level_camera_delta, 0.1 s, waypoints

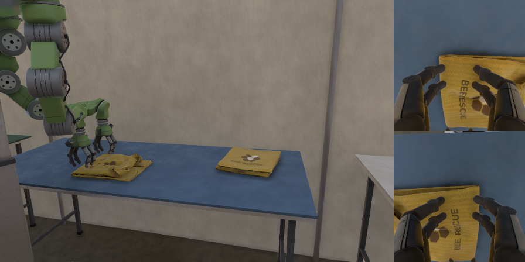R -577 483 1310, 0 100 0, -97 0 26, 53, tips 18 -34 146, 18 34 146, -18 34 146, -18 -35 146. L -527 483 1513, 0 100 0, 97 0 -26, 52, tips 18 34 147, 18 -34 147, -18 -34 147, -18 34 147. Base. Camera 548, -1 24 97, 100 2 0

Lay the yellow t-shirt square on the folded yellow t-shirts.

R496526507500502500499t500500500i500500500m500500500r500500500 L499526499500500500501t500500500i500500500m500500500r500500500 B500500500
